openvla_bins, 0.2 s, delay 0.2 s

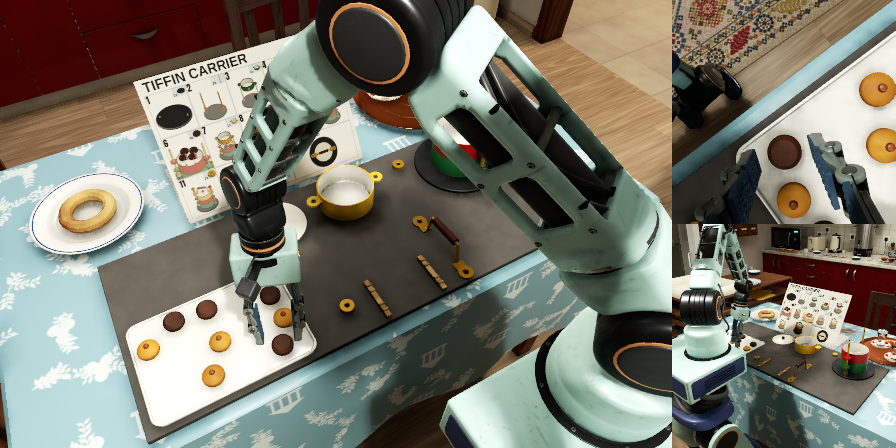R -95 171 843, 5 80 60, -99 10 -5, 49. Base. Camera 829, -2 -65 -76

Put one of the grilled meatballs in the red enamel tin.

128 129 129 128 128 128 91 128 128 128
